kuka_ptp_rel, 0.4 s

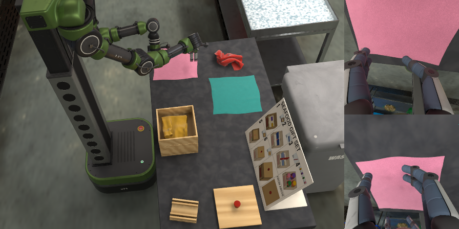R joints -35 31 51 43 -58 112, 548 194 60, 0 11 -99, -5 -99 -11, 67, tips 0 -75 146, 12 9 147, -12 9 147. L joints 5 -19 115 31 -99 86, 335 207 58, 1 15 -99, -6 -99 -15, 66, tips 0 9 145, 12 -74 147, -12 -74 147. Torso joints 717. Base. Camera 404 -1271 1566, -1 58 -81, 99 -8 -7

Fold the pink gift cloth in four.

R: PTP_REL {A1 -0.01, A2 0.85, A3 -4.40, A4 1.58, A5 2.89, A6 -3.22}
R: GRIP(65.6)
L: PTP_REL {A1 -0.17, A2 -0.04, A3 -2.61, A4 -0.18, A5 2.36, A6 -1.23}
L: GRIP(65.7)
